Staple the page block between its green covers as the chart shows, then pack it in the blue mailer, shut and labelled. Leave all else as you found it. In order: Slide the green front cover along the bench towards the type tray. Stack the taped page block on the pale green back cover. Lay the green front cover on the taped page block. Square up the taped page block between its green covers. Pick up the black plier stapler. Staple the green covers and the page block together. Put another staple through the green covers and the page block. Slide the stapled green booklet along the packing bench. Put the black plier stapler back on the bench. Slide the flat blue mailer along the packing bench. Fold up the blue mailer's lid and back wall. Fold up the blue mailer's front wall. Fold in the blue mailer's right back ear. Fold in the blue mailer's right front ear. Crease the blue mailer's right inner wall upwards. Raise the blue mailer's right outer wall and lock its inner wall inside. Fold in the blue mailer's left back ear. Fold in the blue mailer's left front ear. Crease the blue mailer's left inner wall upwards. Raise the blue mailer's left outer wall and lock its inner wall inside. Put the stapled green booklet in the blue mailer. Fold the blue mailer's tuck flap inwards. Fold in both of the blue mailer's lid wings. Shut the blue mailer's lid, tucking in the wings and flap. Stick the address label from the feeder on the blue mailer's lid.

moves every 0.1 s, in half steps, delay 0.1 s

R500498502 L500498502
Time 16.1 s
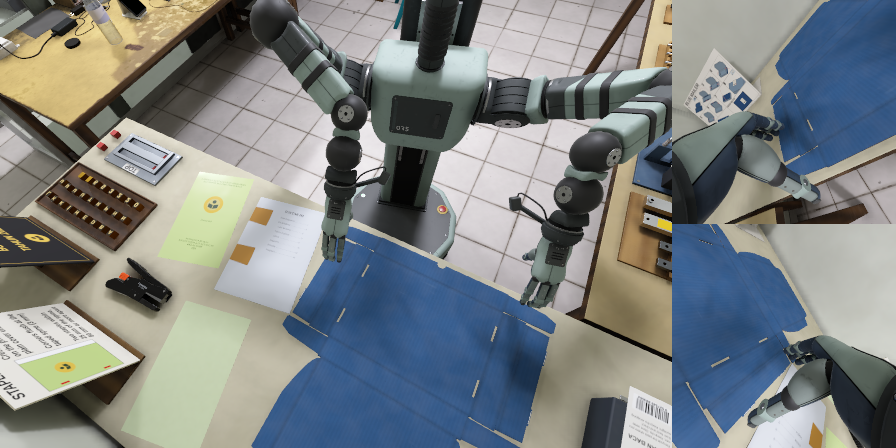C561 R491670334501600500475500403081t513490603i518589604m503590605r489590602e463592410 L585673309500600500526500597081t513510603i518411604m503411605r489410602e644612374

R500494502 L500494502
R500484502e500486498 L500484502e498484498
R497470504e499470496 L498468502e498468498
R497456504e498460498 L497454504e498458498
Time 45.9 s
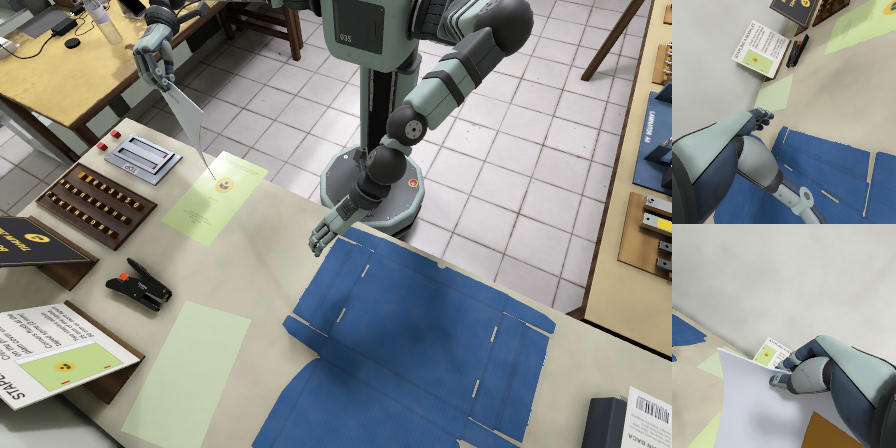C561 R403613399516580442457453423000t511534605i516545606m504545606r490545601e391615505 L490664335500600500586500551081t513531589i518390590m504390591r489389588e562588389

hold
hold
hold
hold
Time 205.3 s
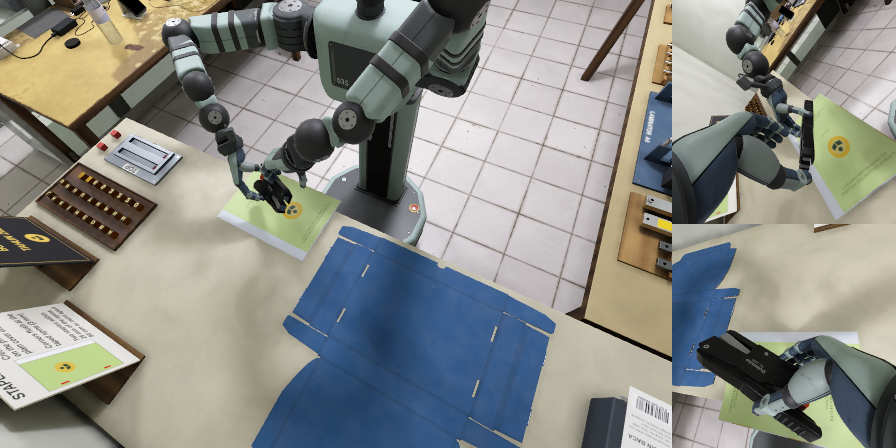C561 R442675376586548480451564441061t513499606i517572606m503574605r489575603e389628464 L463650363500600500588500452055t513494605i518427605m503426605r490426602e537570380

R526498502518516474500
R526498502518516474500
R524498499518516474500
R524498499518516474500
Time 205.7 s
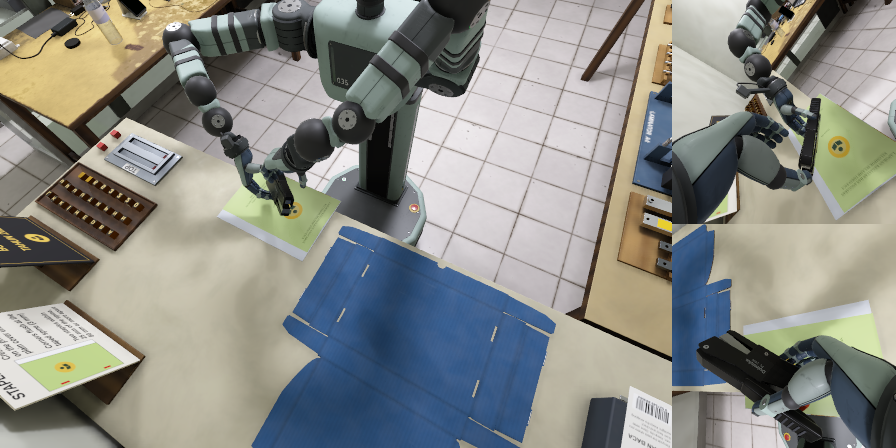C561 R448674376591532474460581458061t513499606i517572606m503573605r490575603e389630461 L463650363500600500588500452055t513494605i518427605m503426605r490427602e537569380

R526498502518516472500
R526498502518516472500
R526498502518516474500
R526500502518516474500
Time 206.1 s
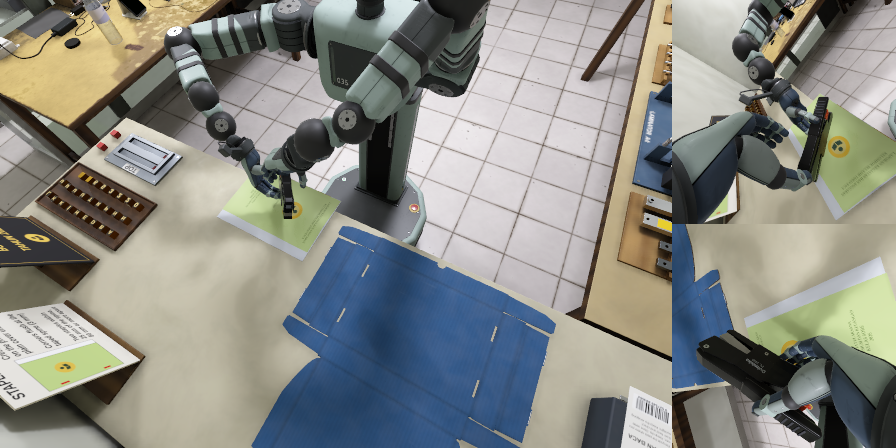C561 R453674375593519468472592473061t513499606i517572606m503573605r490575603e389632461 L463650363500600500588500452055t513494605i518427605m503426605r490427602e537569380

R528500502518516474500
R528498504518516474500
R528498504518516474500e502522500
R524498503518514474500
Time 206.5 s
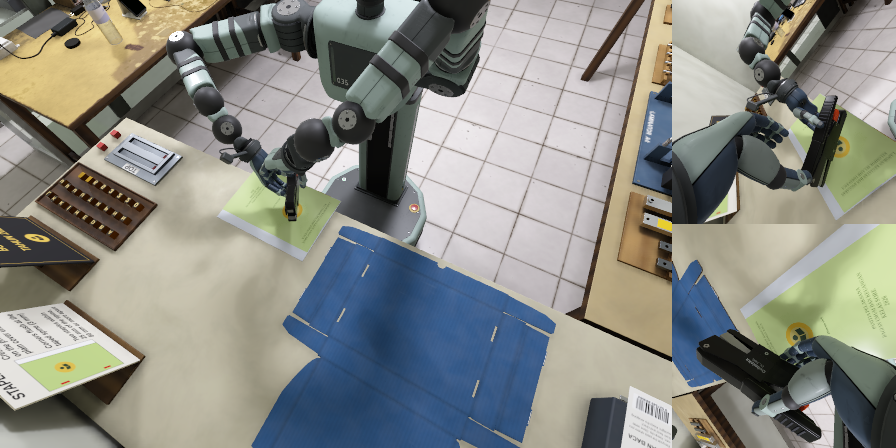C561 R458674375591506458488599489061t513499606i517572606m503573605r490575603e389635460 L463650363500600500588500452055t513494605i518427605m503426605r490427602e537569380

R516498500510508483500
hold
hold
hold
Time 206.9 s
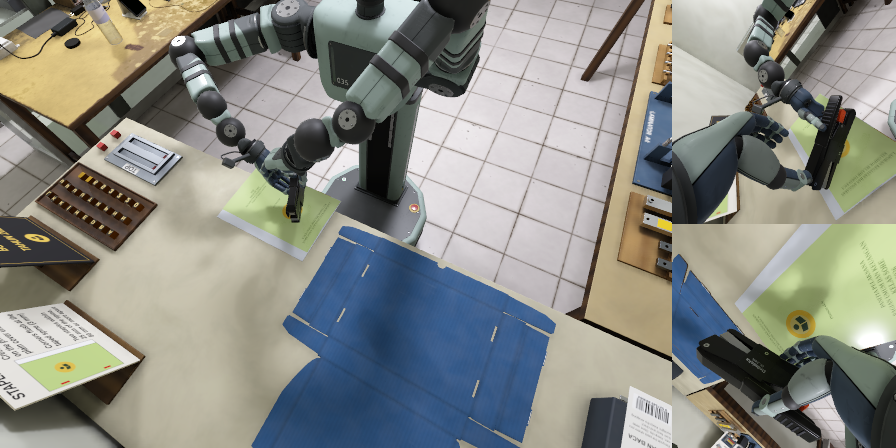C561 R460674375589500454498600496061t513499606i517572606m503574605r490575603e390638460 L463650363500600500588500452055t513494605i518427605m503426605r490427602e537569380

L501508506498488498500
L501518510498476498500
L500520512497470495500
L498520512497468495500
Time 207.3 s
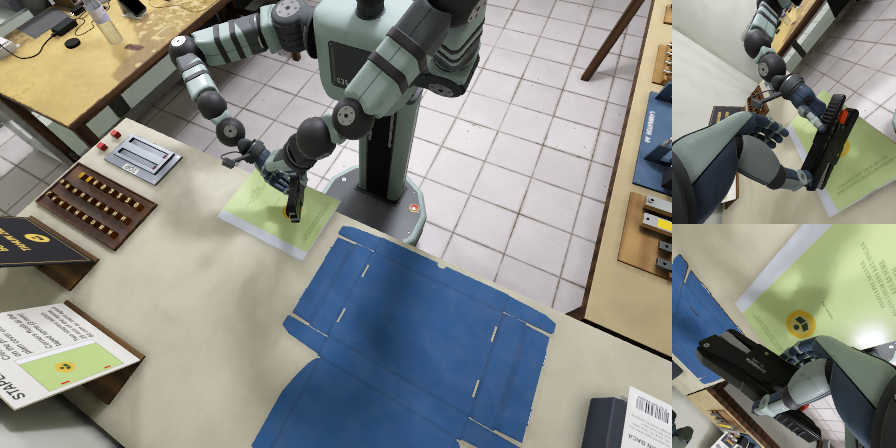C561 R460674375589500454498600496061t513499606i517572606m503574605r490575603e390638460 L462653364502600499594497465055t513494605i518427605m503426605r490427602e536568383

L498520512496468497500
L498522512496470497500
L498520514499470496500
L498518512499472496500
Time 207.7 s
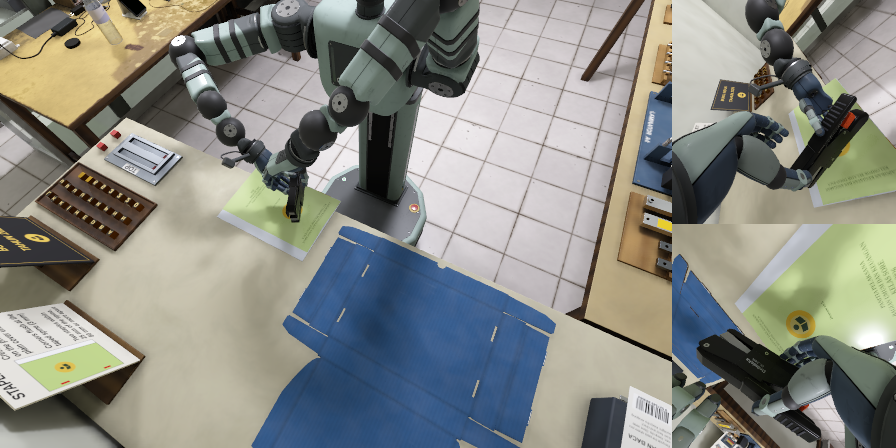C561 R460674375589500454498600496061t513499606i517572606m503574605r490575603e390638460 L462658366506600498599494488055t513494605i518427605m503426605r490427602e533566389

R504498503500502500500 L501510506498482498500
hold
L504500503
hold
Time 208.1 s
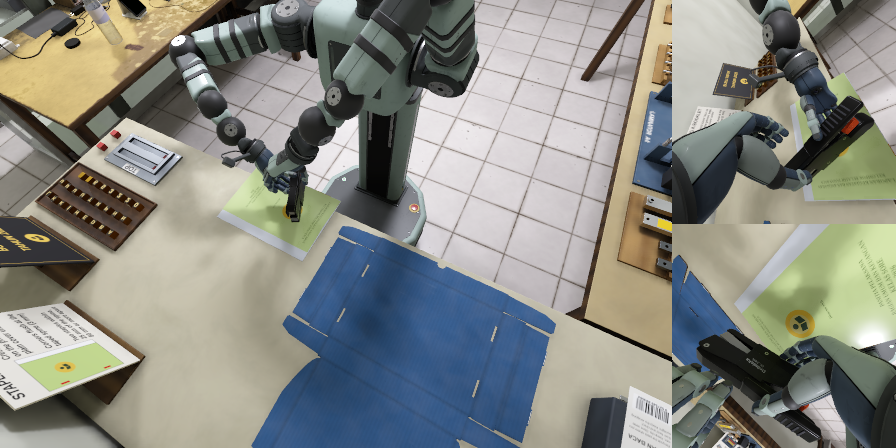C561 R460674376588500453498600496061t513499606i517572606m503574605r490575603e390638460 L461660367507600498600493496055t513494605i518427605m503426605r490427602e532565391

L502502500
L504516501
L506532501
L506540501500500502500
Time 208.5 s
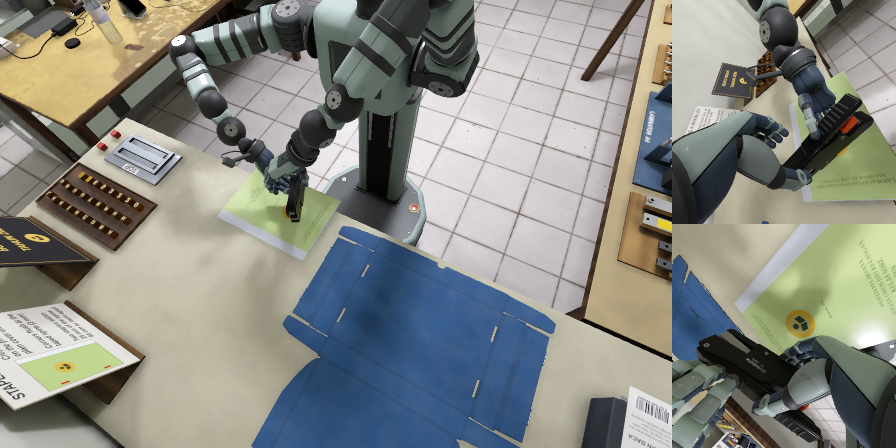C561 R460674375588500453498600496061t513499606i517572606m503574605r490575603e389638460 L462662367507600498600493496055t513494605i518427605m503426605r490427602e531566390

L506540501
R502496500t499518501m500494500r500497500 L506538501
L506536501
L504522501
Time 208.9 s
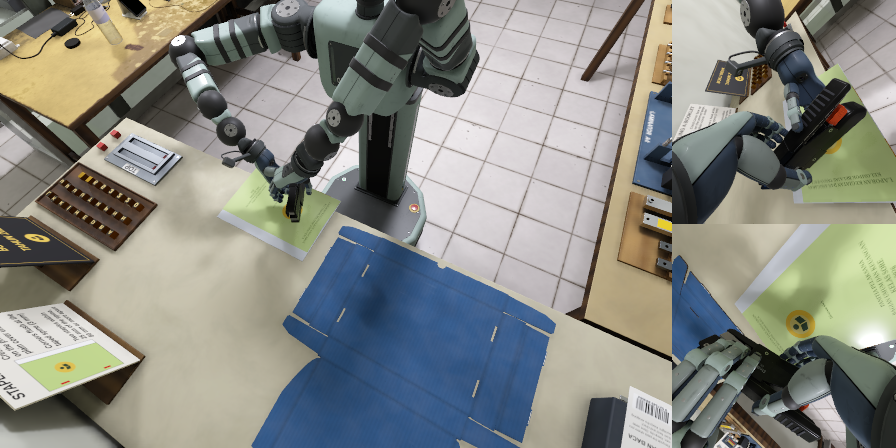C561 R460674375588500453498600496061t513499606i517572606m503574606r489575603e389638460 L462671367506600497600494496055t513494605i518427605m503426605r490427602e528569386

L504508503
hold
hold
hold
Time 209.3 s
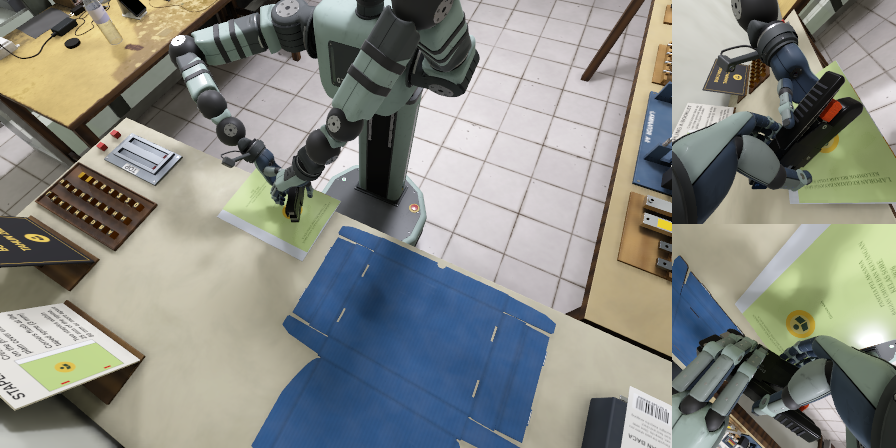C561 R460674375588500453498600496061t513499606i517572606m503574606r489575603e389637460 L462673367506600497600494496055t513494605i518427605m503426605r490427602e526571385

hold
Lt500497500i500504500m500503500r500503500
Lt500496500i500506500m500505500r500505500
Lt500496500m500505500
Lt500496500i500505500m500505500r500505500
Lt500496500i500505500m500505500r500505500
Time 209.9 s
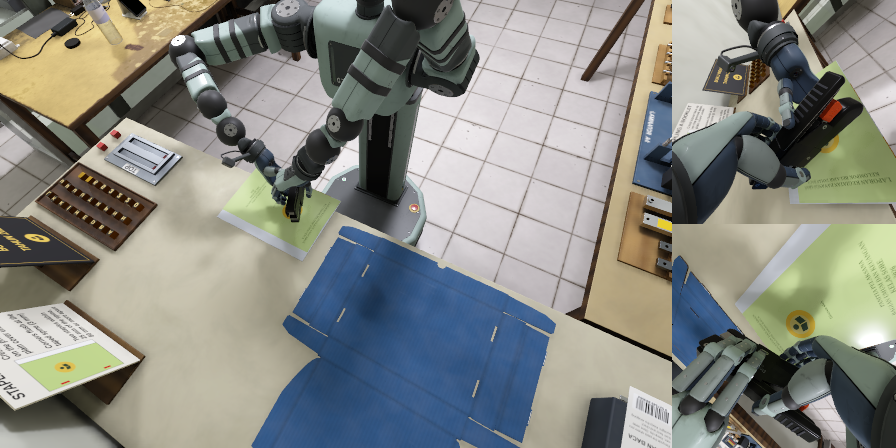C561 R460674375588500453498600496061t513499606i517572606m503574606r489575603e389637460 L462673367506600497600494496046t513490605i518433605m503431605r490431602e526571385

Lt500496500i500505500m500505500r500505500
Lt500496500i500505500m500505500r500505500
Lt500496500i500505500m500505500r500505500
Lt500496500i500505500m500505500r500505500
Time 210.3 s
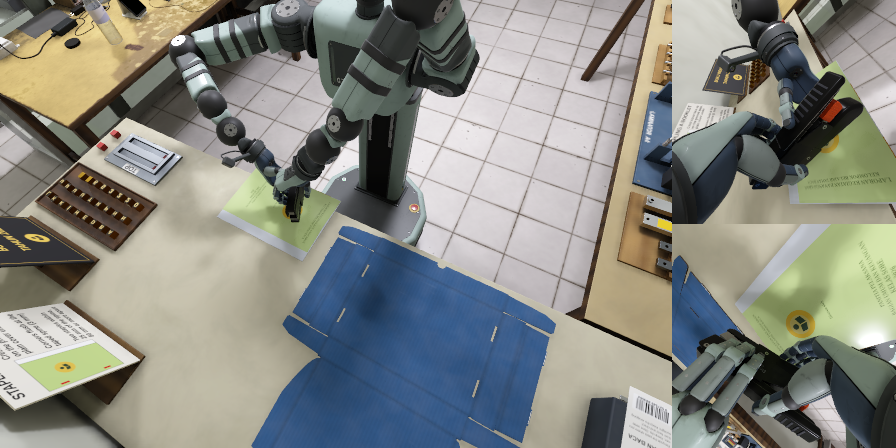C561 R460674375588500453498600496061t513499606i517572606m503574606r489575603e389637460 L462673367506600497600494496034t513485605i518440605m503438605r490438602e526570385

Lt500496500i500505500m500505500r500505500
Lt500495500i500501500m500505500r500505500
Lt499495500i500499500m500505500r500506500
Lt499495500m500502500r500506500
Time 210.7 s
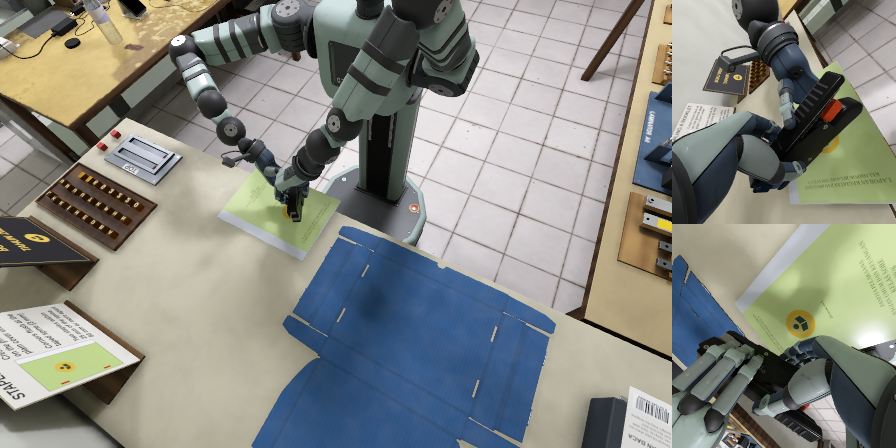C561 R460674375588500453498600496061t513499606i517572606m503574606r489575603e389637460 L462673367506600497600494496025t513480605i518442605m503444605r490444603e526571385

Lt500495500m500499500r500501500
Lt500493498i500504499m500502499r500502499
Lt502482494i500511497m500506498r500504498
Lt503473489i499516495m500510496r500506498
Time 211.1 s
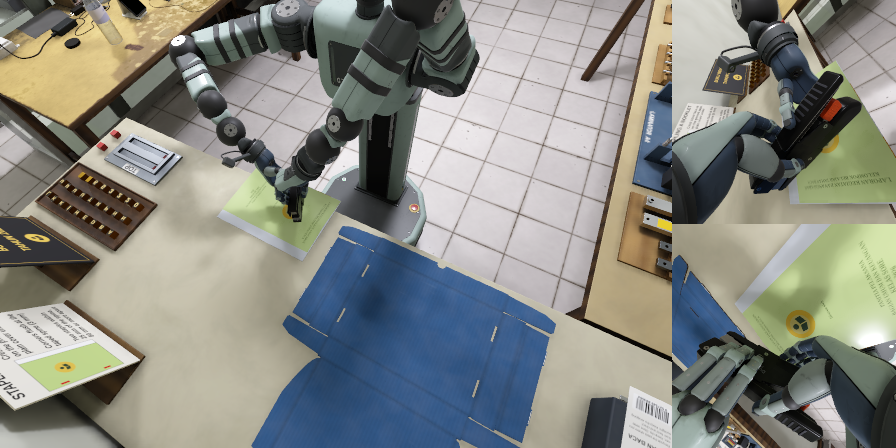C561 R460674375589500453498600496061t513499606i517572606m503574606r489575603e390637460 L462673367506600497600494496022t513478605i518443605m503444605r489445603e526571385

Lt503471488i499516495m501510496
Lm501510496
Lr501506498
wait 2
Rt499509501i500494500m500497500r500498500
Rt501500500i500500501m500499500r500499500
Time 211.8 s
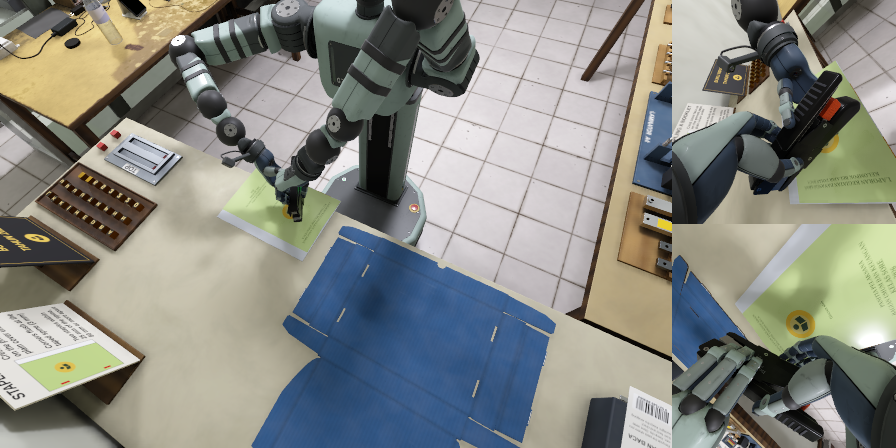C561 R460674375589500453498600496061t512499606i517572606m503574606r489575603e389637460 L462673367506600497600494495019t513477604i517445605m504445605r490446602e526571385

Rt500499500i500501500m500501500r500501500
R504500501
Rt499502501i500499500m500499500r500500501
Ri500499500m500499500r500499500
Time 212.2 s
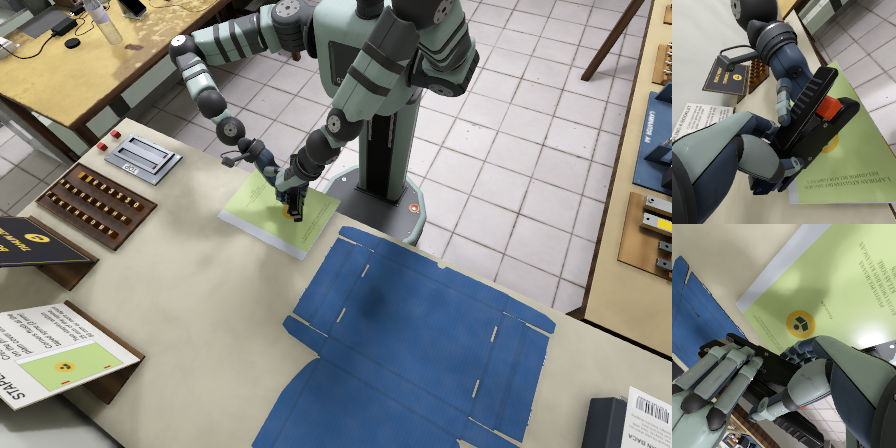C561 R460673375588500453498600495071t513493604i517576606m503577606r489578602e389637460 L463673367506600497600493495019t513477604i517445605m504445605r490446602e526571385

Rt500502501i500503500m500504500r500503500 L502496500
Rt500501500i500512499m500512499r500511499
Rt501500500i500513498m501515498r500511499
Rm501510499r500509499 Lt502471487m500509497r500504499
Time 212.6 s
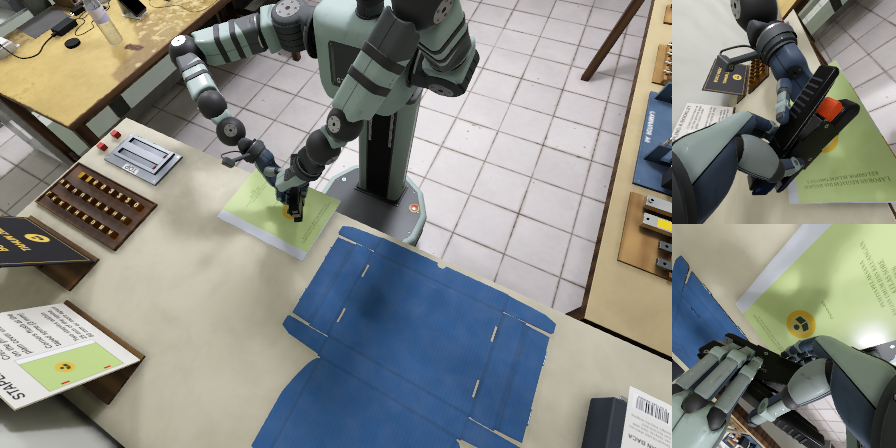C561 R460674375588500453498600495078t512491604i517581606m503582606r489584602e389638460 L463673367506600497600493495019t513477604i517445605m504445605r490447602e526571385

Rt500498499i500502499m501503500r500504500
Rm500499501r500500501
Rm500498500 L502496500502500500500
Rr500498500
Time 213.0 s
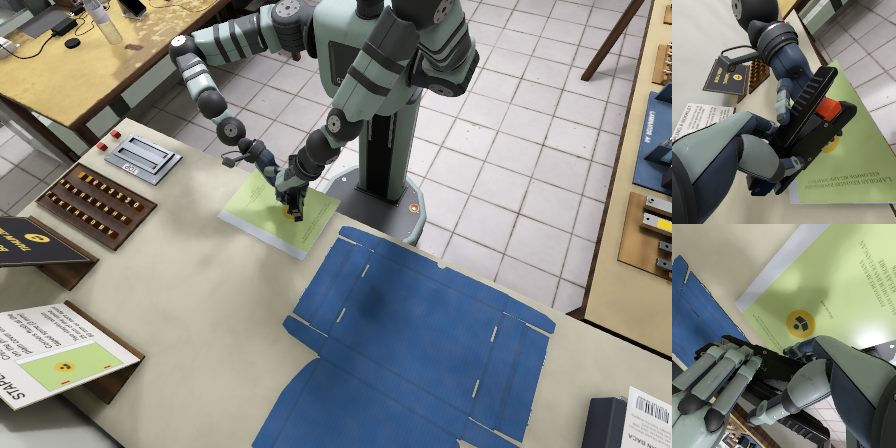C561 R460674375588500453498600496081t513490603i517586605m504591605r489592602e390638460 L462673367506600497600494496019t514476604i517444605m503445605r489447602e526571385

Rm500499500 L504498501t500472488i500517494
hold
R502498502
hold
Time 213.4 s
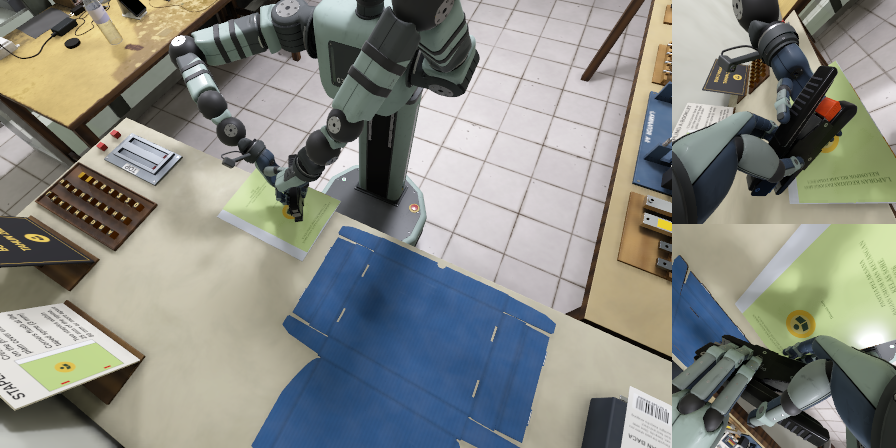C561 R460674375588500453498600496081t513490603i517586605m504590605r490590602e389638460 L462673367506600498600494495019t514476604i517444605m503445605r489447602e526571385

hold
hold
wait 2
R491498507
R478498515 Lt499472488
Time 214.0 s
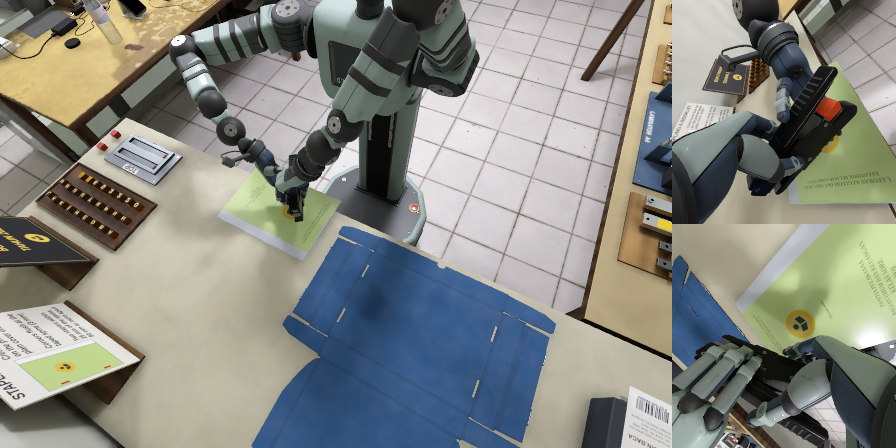C561 R460674375588500453498600496081t513490603i517586605m504590605r490590602e389638461 L463673367506600498600494495019t514476604i517444605m503445605r489447602e526571385

R471498518
R469498520
R456490526
R441480534
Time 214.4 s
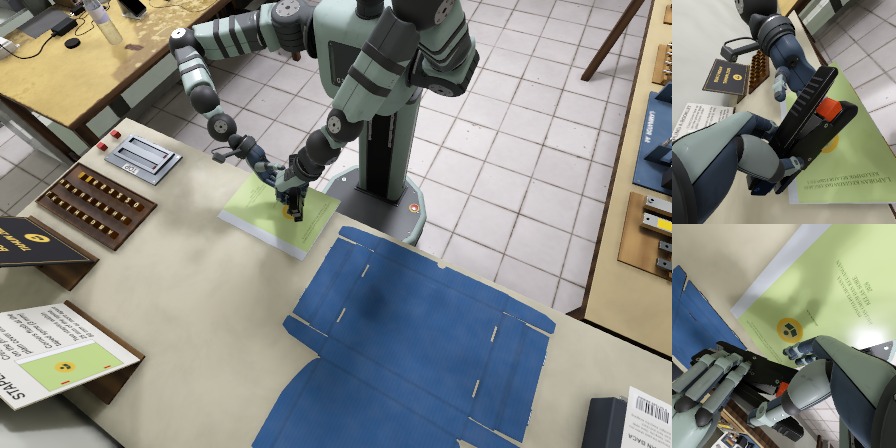C561 R453673379588500453498600496081t513490603i517586605m504590605r490590602e389636466 L462673367506600498600494495019t514476604i517444605m503445605r489447602e526571385

R434476539
R438478540
R462486525
hold
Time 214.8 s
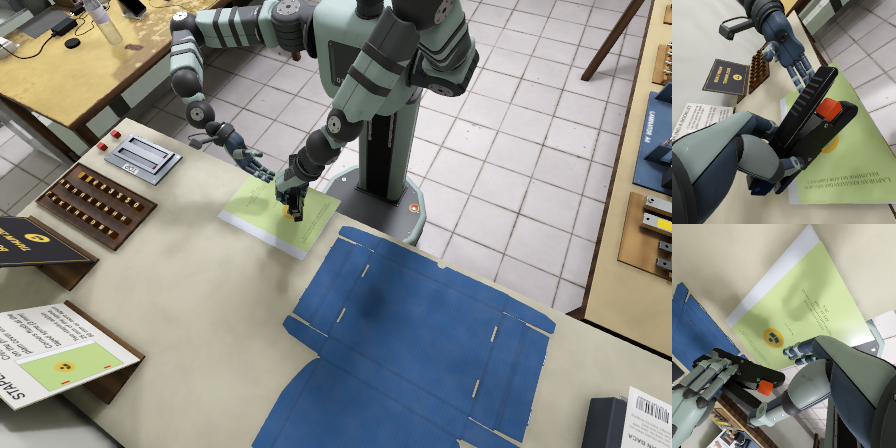C561 R439669387588500453498600495081t513490603i517586605m504590605r490590602e389632478 L462673367506600498600494495019t514476604i517444605m503445605r489447602e526571385

hold
R504498499
Lt498472488r501504499
hold
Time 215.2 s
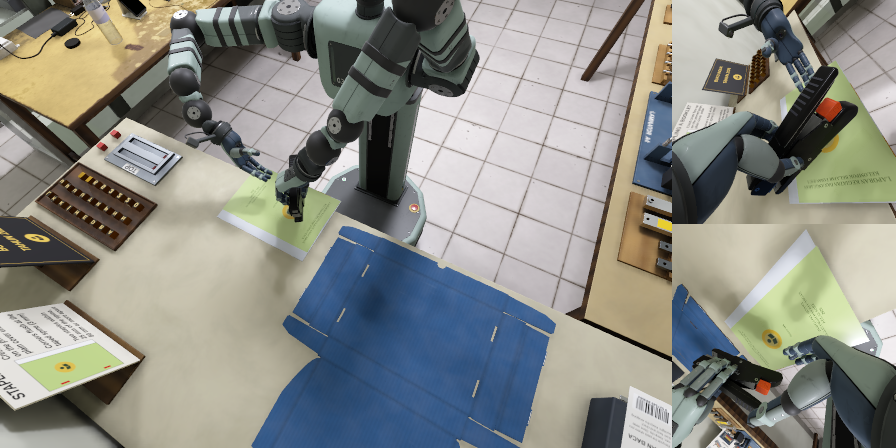C561 R438669387588500453498600496081t513490603i517587605m504590605r490590602e389632479 L463673367506600498600494496019t514476604i517444605m503445605r489447602e526571384

hold
hold
hold
hold
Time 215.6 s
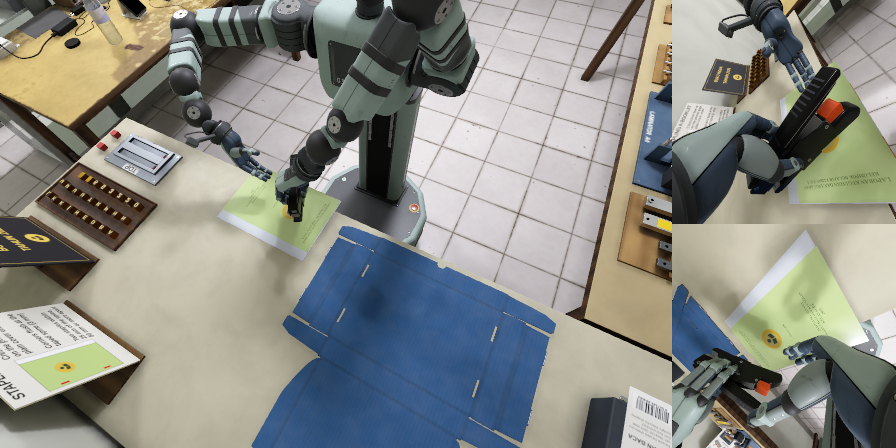C561 R438669387588500453498600495081t513490603i517587605m504590605r490590602e389632479 L463673367506600498600494495019t512476604i518444605m503445605r490446602e526571384

hold
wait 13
R494496499492492511500 L524494516502512502500
R488494496485486522500 L544490529501526504500
R487494494482484528500 L554486534501530504500
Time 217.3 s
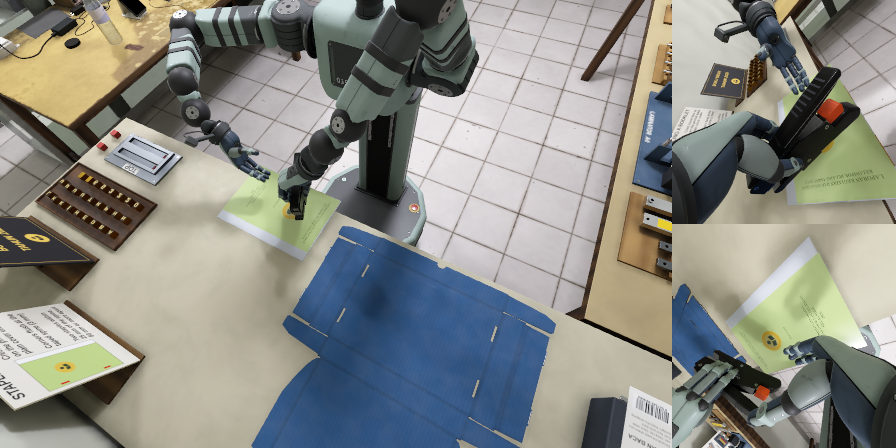C561 R437668387590503457493599491081t513490603i517588605m504590605r490590602e389631479 L465673369505600498599494489019t512476604i518444605m503445605r490446602e528570384

R486492496482484528500 L556486534503530505500
R486492496482484528500e500500488 L554486536504532503500
R486494496482484528500e497498490 L552488534504532503500
R486494496482484528500 L552488534504530503500
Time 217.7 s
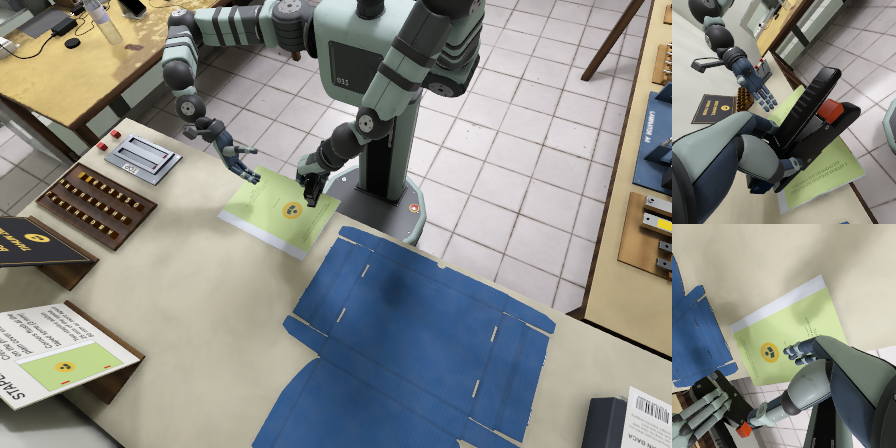C561 R434668386593516466475594476081t513490603i517588605m504590605r490590602e388630477 L476670376502600499594498467019t512476604i518444605m503445605r490446602e537567384

R486492496480484527500 L550490531504528503500
R486492496480484525500 L531492521502518502500
R486494496482484526500 L513496508
R486494496482484526500 Lt501472488
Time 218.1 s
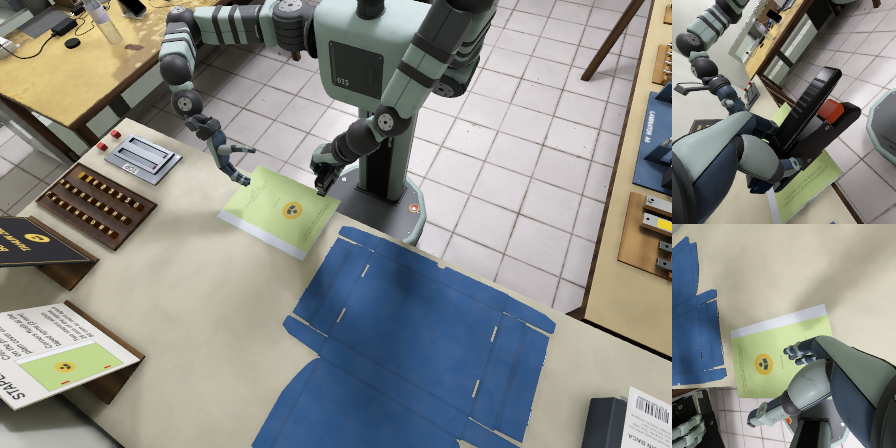C561 R430667386591531473461582459081t513490603i517588605m504590605r490590602e388628476 L484669381500600500588500452019t512476604i518445605m503445605r490446602e543566383

R486494496482484528500 L502498500
R486492498480484527500
R488492498480484527500
R488492496482484526500
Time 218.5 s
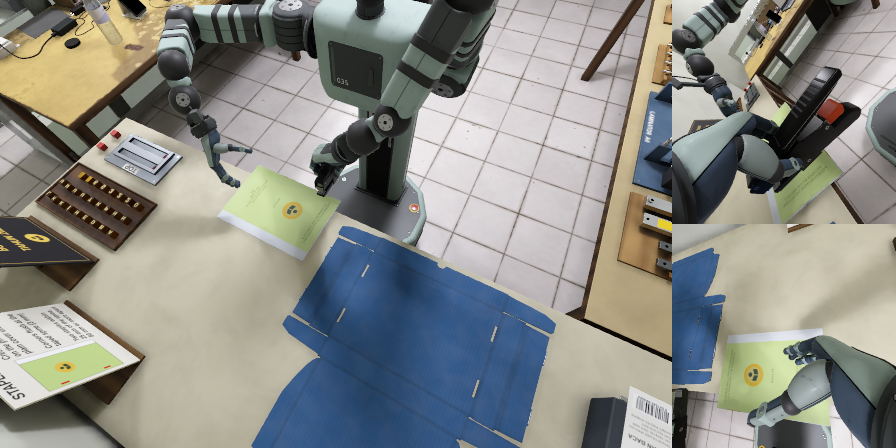C561 R426666385587545479451567443081t513490603i517588605m504590605r490590602e388626477 L484669381500600500588500452019t512476604i518445605m503445605r490446602e543566383

R488492496482484526500
R488494496482484526500
R488494496480484527500
R488492498480484527500
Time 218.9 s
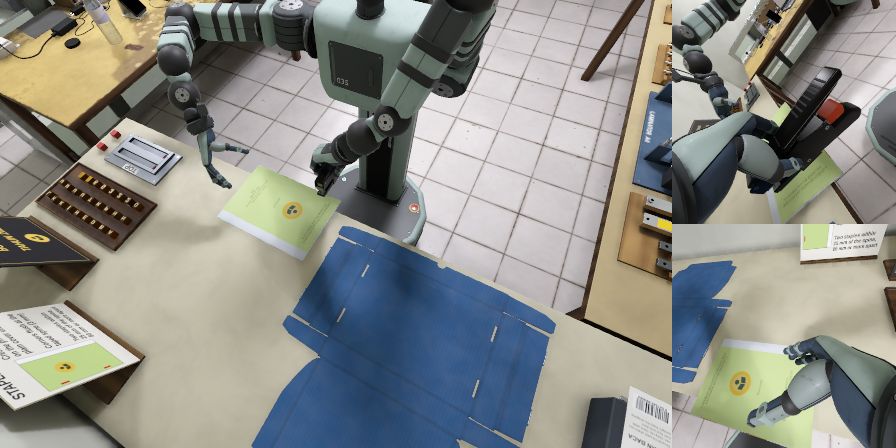C561 R423666384579559481448548429081t513490603i517588605m504590605r490590602e389625478 L484669381500600500588500452019t512476604i518445605m503445605r490446602e543566383

R488492498482484528500
R490492499482484526500
R490494499482484526500
R488494498482484528500
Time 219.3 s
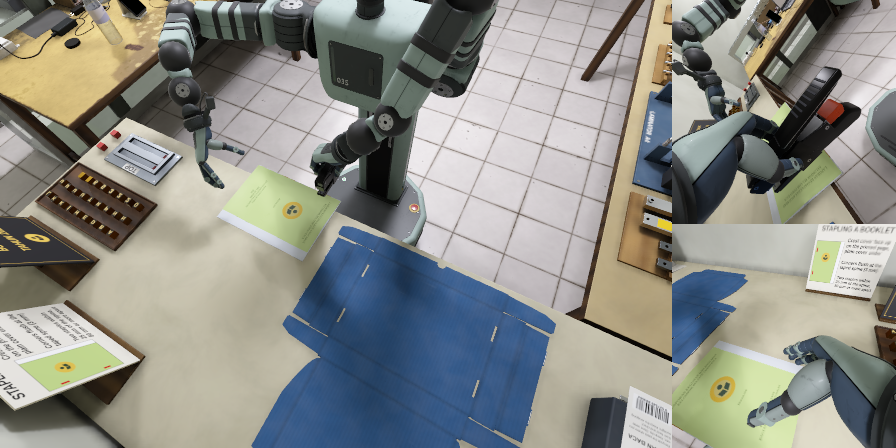C561 R420665383568571481449526418081t513490603i517588605m504590605r490590602e389625480 L484669381500600500588500452019t512476604i518445605m503445605r490446602e543566383

R488494498480484527500
R490494499480484525500
R490494499482482524500
R497496495489478523500
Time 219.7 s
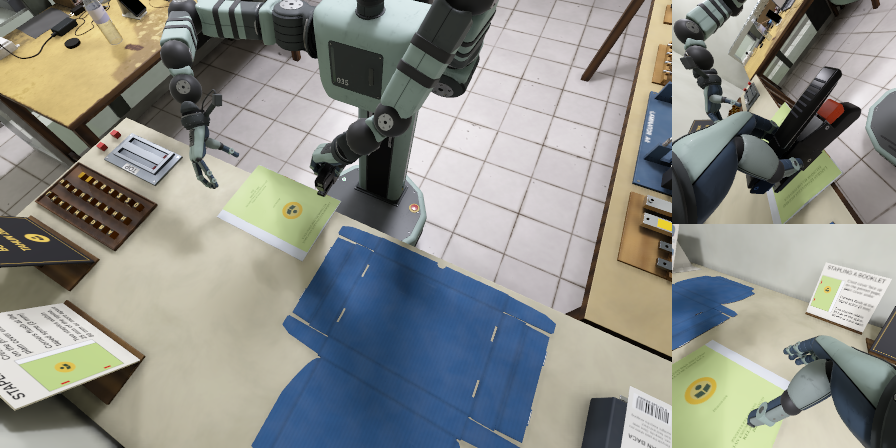C561 R416664383554581477458502409081t513490603i517588605m504590605r490590602e389626484 L484669381500600500588500452019t512476604i518445605m503445605r490446602e543566383

R503500492497476518500
R507500495501484510500
hold
hold
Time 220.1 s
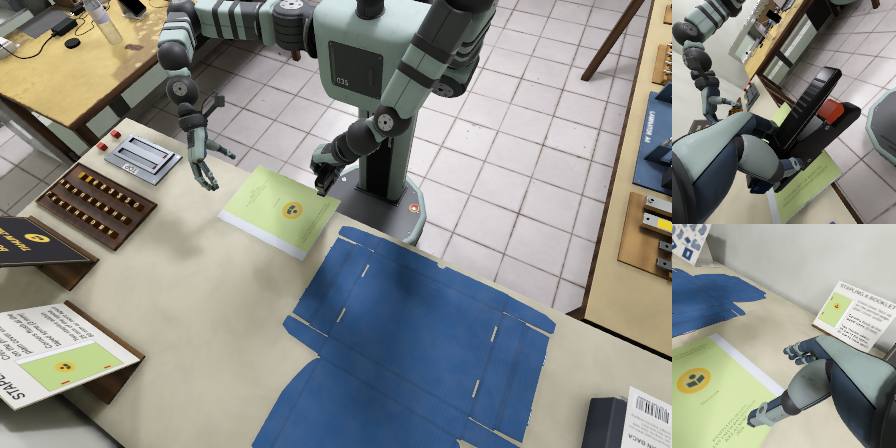C561 R416664381549585482469498405081t513490603i517588605m504590605r490590602e389625482 L484669381500600500588500452019t512476604i518445605m503445605r490446602e543566383

R502498502500500500500
Lt502472488
hold
R504498501
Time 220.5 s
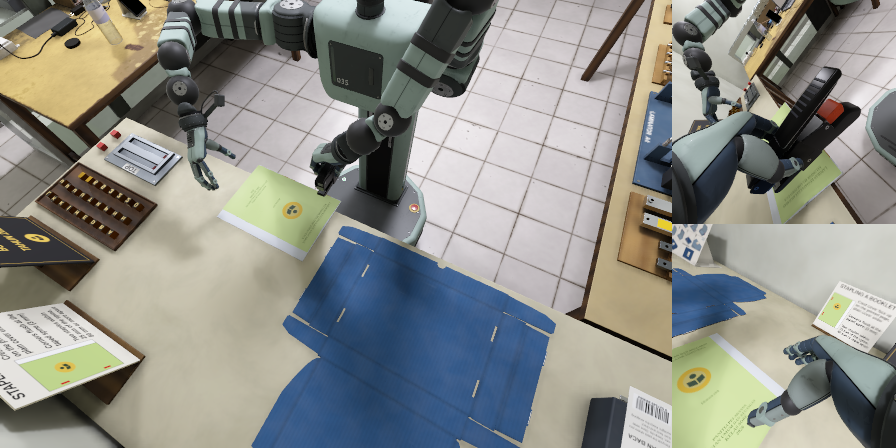C561 R416664382549585482469498405081t513490603i517588605m504590605r490590602e389625482 L484669382500600500588500452019t513476604i518445605m503445605r490446602e543566383

R504498499499494504500e497506493
R507500497501482510500e497504481
R507502495502472514500
R507500493502470516500 L502500500
